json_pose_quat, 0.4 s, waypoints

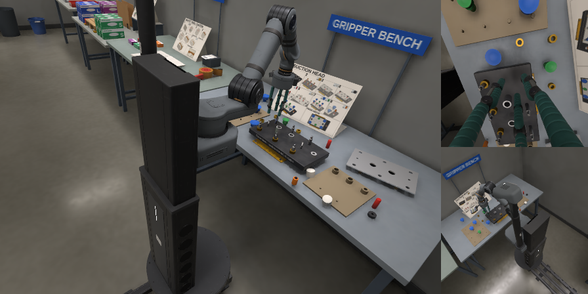R 572 111 129, -1 2 -100, 85 52 0, 46. Base. Camera -408 -629 748, 53 61 -59, 79 -60 8
{"arm": {"position": [0.572, 0.111, 0.129], "rotation": [0.008, -0.488, -0.873, -0.007], "gripper": 0.046}, "base": [0.000, 0.000, 0.000]}

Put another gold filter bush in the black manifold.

{"arm": {"position": [0.605, 0.188, 0.115], "rotation": [0.002, -0.516, -0.857, -0.002]}}
